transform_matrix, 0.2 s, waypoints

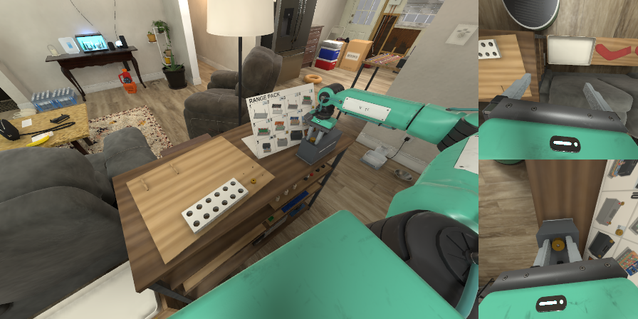R 502 -618 131, 0 0 -100, 97 24 0, 32. L 405 349 367, 0 0 -100, 0 100 0, 110. Base. Head -28 45. Camera 126 -38 602, 63 -33 -71, -46 -89 0
right matrix: -0.238 0.971 -0.001 0.502 0.971 0.238 0.001 -0.618 0.002 0.000 -1.000 0.131; gripper: 0.032
left matrix: -1.000 0.000 -0.003 0.405 0.000 1.000 0.000 0.349 0.003 0.000 -1.000 0.367; gripper: 0.110
base: 0.000 0.000 0.000
head: -0.481 0.785

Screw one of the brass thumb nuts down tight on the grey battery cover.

right matrix: -0.654 0.756 -0.002 0.502 0.756 0.654 0.006 -0.619 0.006 0.002 -1.000 0.132
left matrix: -1.000 0.000 -0.001 0.405 0.000 1.000 -0.001 0.349 0.001 -0.001 -1.000 0.367
head: -0.479 0.785
